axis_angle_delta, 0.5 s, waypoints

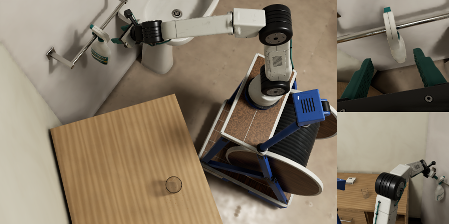R 926 184 259, 71 -6 -70, -8 -100 0, 61. Camera 491 824 1443, 8 -34 -94, -89 -44 8

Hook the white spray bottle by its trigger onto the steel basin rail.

done
